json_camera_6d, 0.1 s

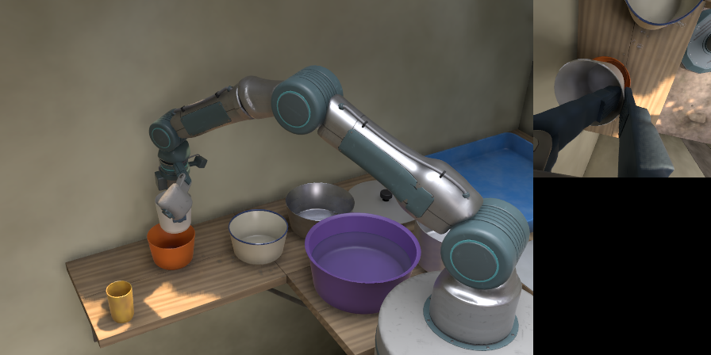R -214 93 1645, -1 80 60, 38 56 -74, 4. Base. Camera 1906, 0 -85 -52
{"arm": {"position": [-0.214, 0.093, 1.645], "rotation": [0.926, -0.216, 0.308, 0.376, 0.562, -0.737], "gripper": 0.004}, "base": [0.000, 0.000, 0.000]}

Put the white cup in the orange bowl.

{"arm": {"position": [-0.231, 0.105, 1.656], "rotation": [0.886, -0.254, 0.387, 0.462, 0.546, -0.699], "gripper": 0.000}, "base": [0.000, 0.000, 0.000]}
